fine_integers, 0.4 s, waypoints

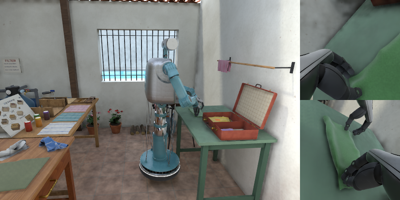R 370 -60 20, 0 0 -100, 77 64 0, 0, tips 16 48 123, 25 51 125, 6 47 124. L 471 130 29, 0 0 -100, -99 15 0, 34, tips 15 -22 124, 21 -71 125, 4 -71 126. Base. Camera -273 -1755 682, 9 96 -27, 100 -9 0
37009,-6015,1980,13272,28439,34,0,1610,4780,12296,2475,5109,12482,620,4742,12450,47104,12965,2877,-20481,23818,64,3432,1495,-2203,12440,2091,-7123,12531,430,-7147,12569,0,0,0

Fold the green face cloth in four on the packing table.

37036,-6050,1911,13366,28436,7,0,1807,6957,11127,1925,3635,11769,508,4001,12020,47209,13255,5354,-17594,26009,-92,3404,1489,-2217,12440,2079,-7094,12552,434,-7139,12572,1,-11,0
